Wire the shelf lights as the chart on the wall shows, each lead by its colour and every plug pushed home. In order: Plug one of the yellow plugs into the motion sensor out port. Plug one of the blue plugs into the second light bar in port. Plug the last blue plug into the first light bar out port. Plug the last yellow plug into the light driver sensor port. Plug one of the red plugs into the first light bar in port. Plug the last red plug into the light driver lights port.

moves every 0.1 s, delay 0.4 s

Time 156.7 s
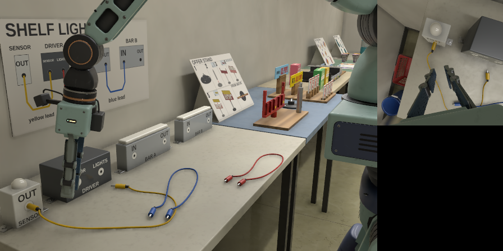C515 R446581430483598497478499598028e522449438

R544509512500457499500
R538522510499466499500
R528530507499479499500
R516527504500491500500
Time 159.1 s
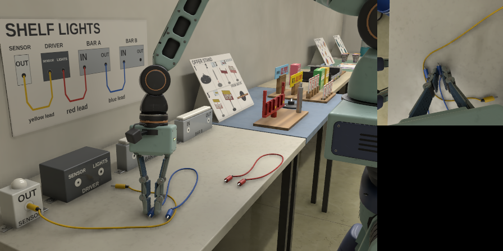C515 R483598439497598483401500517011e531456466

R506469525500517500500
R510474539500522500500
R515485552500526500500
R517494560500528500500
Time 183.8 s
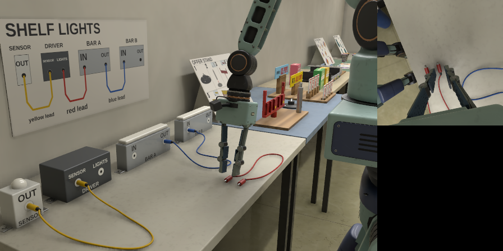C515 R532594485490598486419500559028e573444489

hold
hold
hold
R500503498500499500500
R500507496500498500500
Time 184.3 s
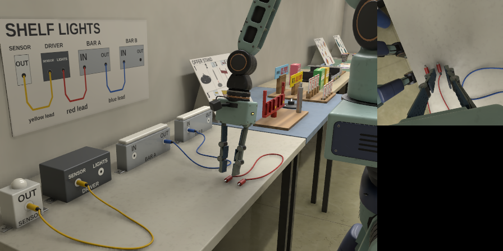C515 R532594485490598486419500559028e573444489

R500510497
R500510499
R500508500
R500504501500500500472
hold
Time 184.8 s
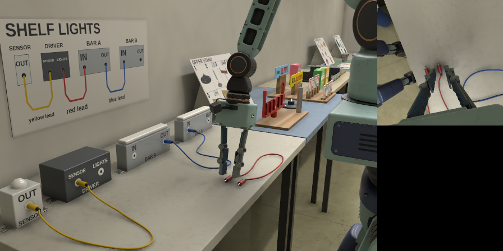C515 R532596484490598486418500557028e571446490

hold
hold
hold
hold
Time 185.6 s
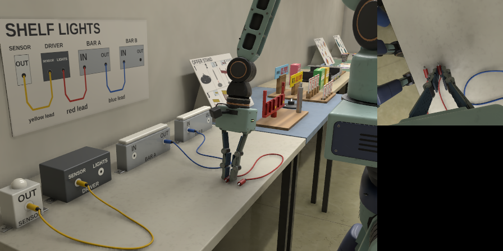C515 R532598484490598486418500557011e570447491

R469470507500526500500
R455479510499536499500
R445491513499544500500
R441498514500547500500
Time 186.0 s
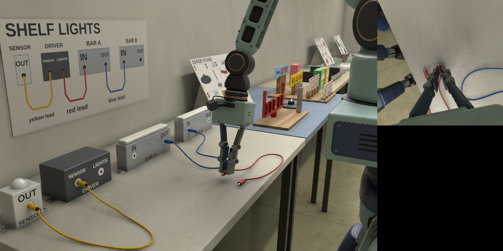C515 R528590485488598488427500568011e572441486

R440500514501548500500
R441502514501548500500
R443505514501545500500
R451508511501534500500
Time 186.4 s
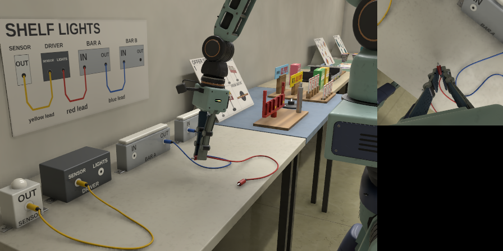C515 R506585491483599495480501598011e557439477

R460509509501522500500
R471510507501511501500
R479509505501504501500
R489505503
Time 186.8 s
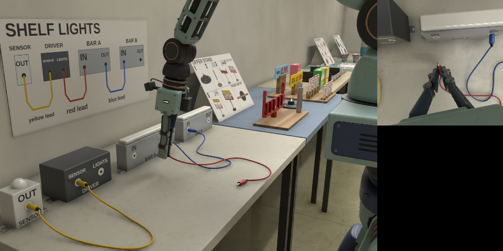C515 R482586496485599506541501591011e536446463

hold
R501500500500500500500
R501500500
hold
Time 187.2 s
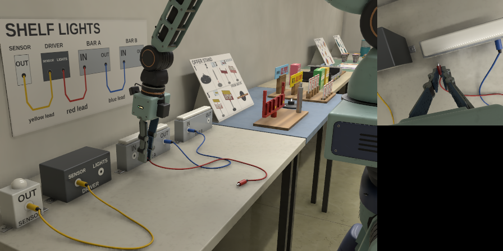C515 R472590498485598509551500586011e529453461

R500500501
R500500505
R499500509
R498500509
R496500506
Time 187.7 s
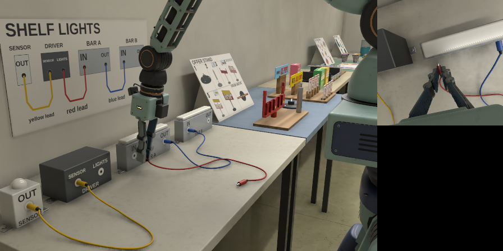C515 R472590499485598509551500586011e529453461

R494499505
R493500504
R491500505500500501500
R488500507501500502500
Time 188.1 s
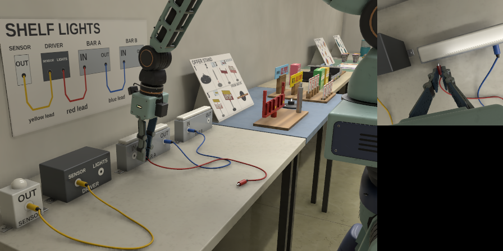C515 R471590502485599509551500586011e529455463

R485500508
R484499509502500503500
hold
hold
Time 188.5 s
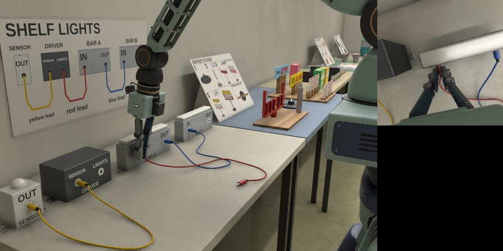C515 R468590504485598509551500586011e528457463

R491499505502500503500
R495499502501500502500
R498500501
R500500500500500501500
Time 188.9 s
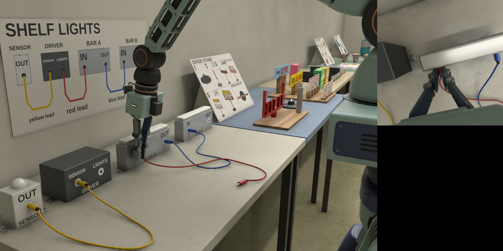C515 R468590504486599508551500586011e527458463

R500500499
hold
hold
hold
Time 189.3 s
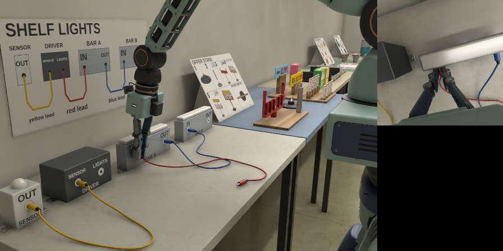C515 R468590504485598509551500586011e528457463

R500500500500500500517
hold
hold
hold
R501498500
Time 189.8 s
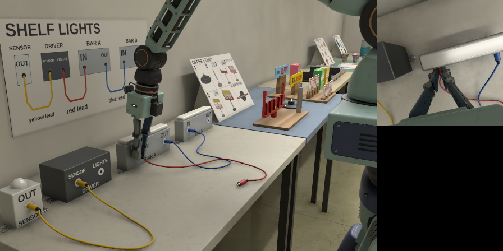C515 R468590504485598509551500586018e528457463

R505490497
R511481494500498500500
R524479490500490500500
R537483487500481500500
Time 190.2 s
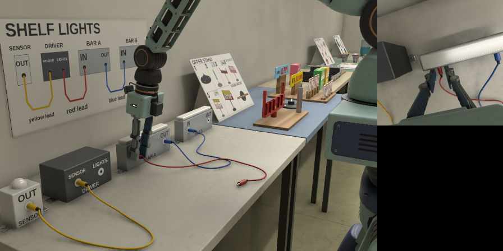C515 R468589504485598509551500586028e528457463

R550490483500473500500
R559496480500466500500
R562500479500463499500
R561501480499463499500
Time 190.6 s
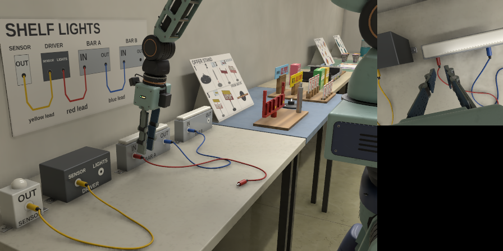C515 R478582500484598507538500593028e537446464

R561501480499463499500
R562501480499463500500
R562503480499463500500
R558507481499465499500
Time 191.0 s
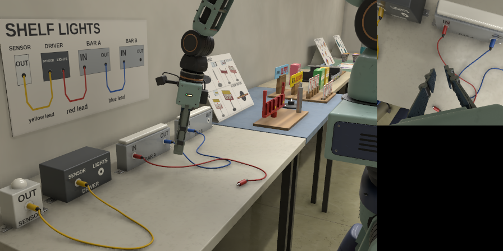C515 R504581491483598498486499599028e556436473

R546517485500474499500
R533526489500484499500
R520527494499493499500
R511522497
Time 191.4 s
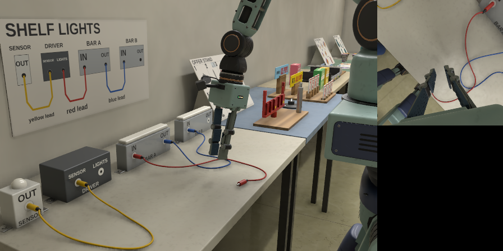C515 R530582482486598489436499577028e575433480

R505513499500499500500
hold
hold
hold
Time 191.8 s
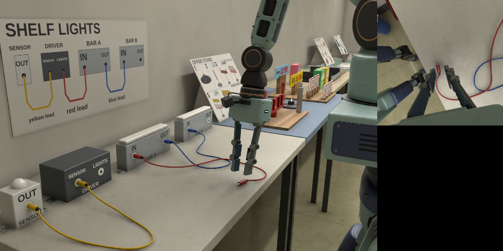C515 R541594478488598487425500567028e574440486

R500505499500505499500
R500510498500509499500
R500511497
R500508499500502500500
R500504500
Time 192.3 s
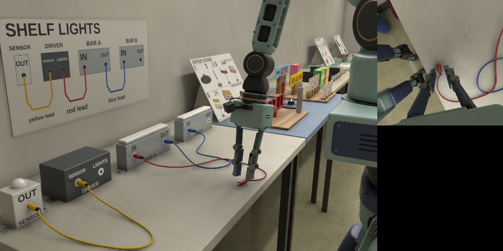C515 R541594479488598487426500567028e572441486

R500502500500500500472
hold
hold
R501501500
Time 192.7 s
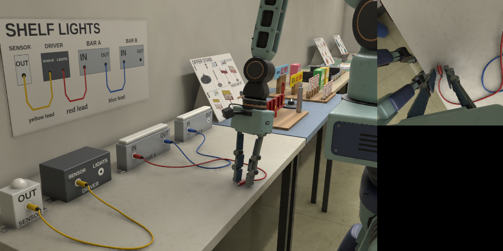C515 R541598478488598488431500572028e569443487

hold
hold
R499499500500501500500
R497490500500503500500
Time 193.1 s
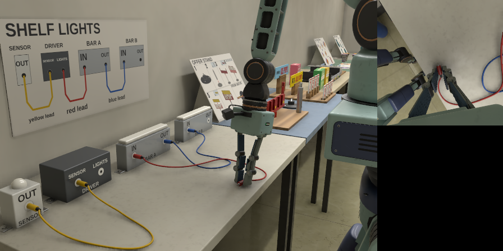C515 R541598478488598488431500572012e569444487

R492479499500506500500
R482471498500511500500
R470469496500516500500
R454477494500522500500
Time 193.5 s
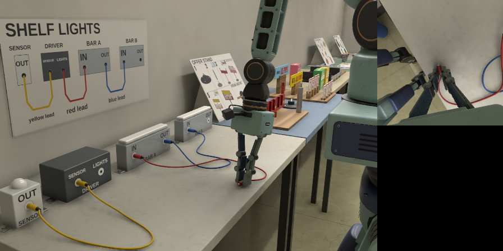C515 R541598478488598488432500573011e570442486

R442487493500527500500
R437493493500529500500
R437495492500529500500
R436497492500530500500
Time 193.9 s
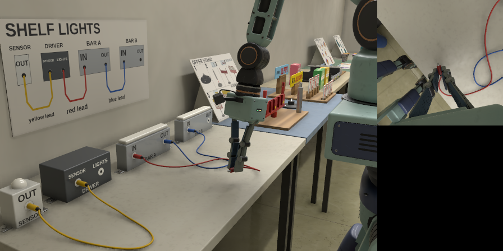C515 R531586477486599491447500585011e567433476

R437499493500530500500
R437501493501529501500
R438504492501528501500
R439506492501527501500
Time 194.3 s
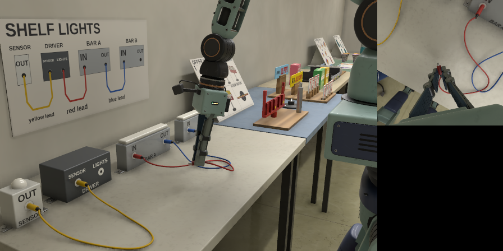C515 R500582473484599498494501600011e547434461

R444508494501523500500
R455510496501516500500
R466511497501509501500
R475511498500504501500
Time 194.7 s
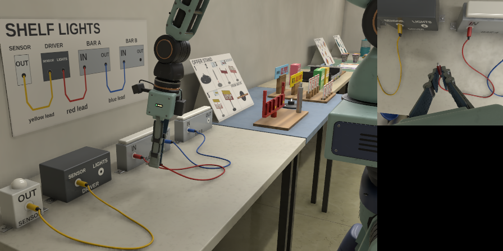C515 R476583471484599505531500595011e529443444

R481510500500502501500
R490506500
R497502500
hold
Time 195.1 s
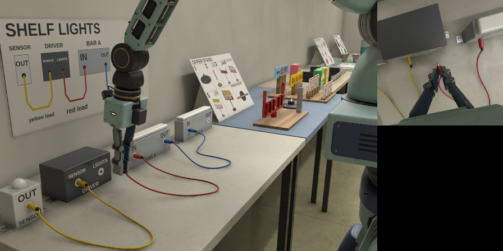C515 R458588469486599509550499586011e519454437

hold
hold
hold
R500499504
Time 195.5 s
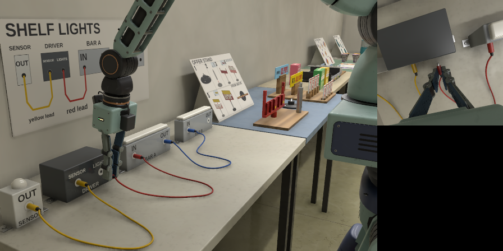C515 R454590469485599509551500586011e518456437

R499499508
R497500509
R496500506
R494500504
R493500504
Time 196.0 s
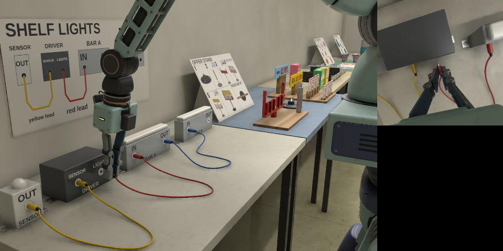C515 R454590470485599509551500586011e518456438

R491500506500500501500
R488500507501500502500
R485499509502500502500
R483499510502500503500
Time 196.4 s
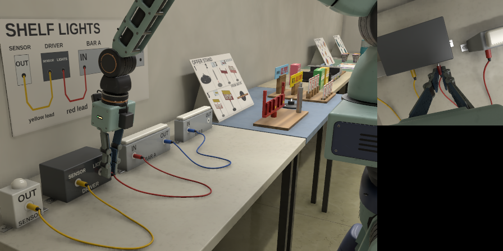C515 R452590473486599509551500586011e517458439

hold
hold
R491499505
R495500503501500502500
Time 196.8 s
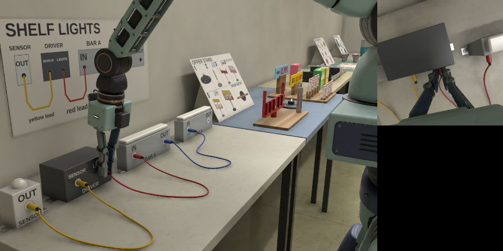C515 R450590474486599509551500586011e516461440

R498500501
R500500500500500501500
R500500500
hold
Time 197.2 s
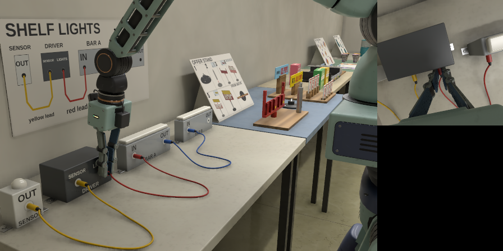C515 R450590474486599509551500586011e516460440

R500500500
hold
R500500500500500500517
hold
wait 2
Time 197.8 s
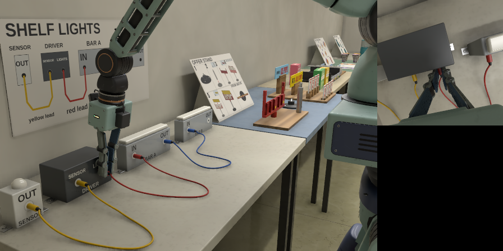C515 R450590474485598509551500586011e517459440

R501499499
R504492498
R507482496
R512473493
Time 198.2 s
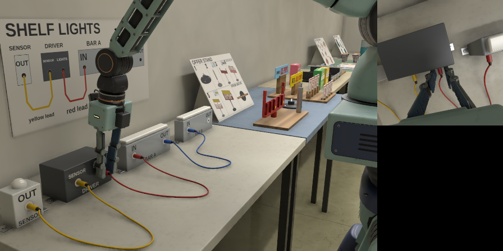C515 R450590474485598509551500586028e517459440

R518467489500500499540
R525462485500500499540
R530459482500500499540
R531459482500500500540
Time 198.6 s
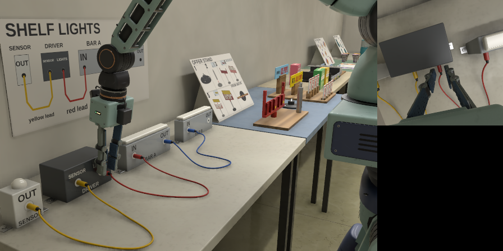C515 R452584473485598509551500586028e520452438

R528464484500500499540
R521474488500500499540
R513483492500500499540
R507492497500500499540
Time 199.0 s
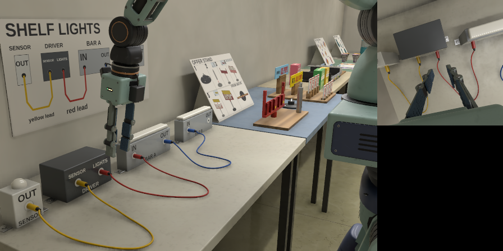C515 R463567466485598509551500586053e532435432

R502498499500500499535
hold
hold
hold
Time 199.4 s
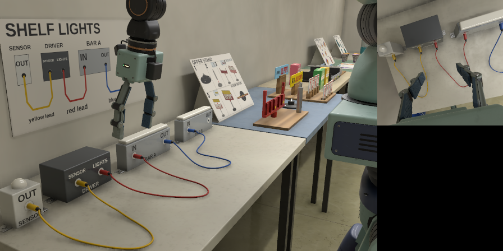C515 R471557461485598509551500586110e540427428

hold
hold
hold
hold
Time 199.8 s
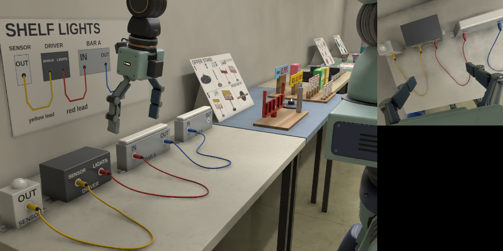C515 R471557461485598509551500586138e540428428

hold
hold
hold
hold
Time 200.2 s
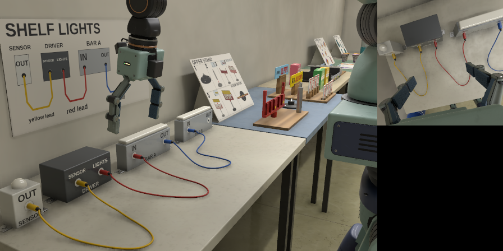C515 R471557461485598509551500586138e540428428

hold
hold
hold
hold
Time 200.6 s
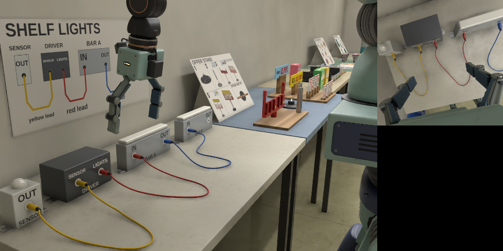C515 R471557461485598509551500586138e540428428

done
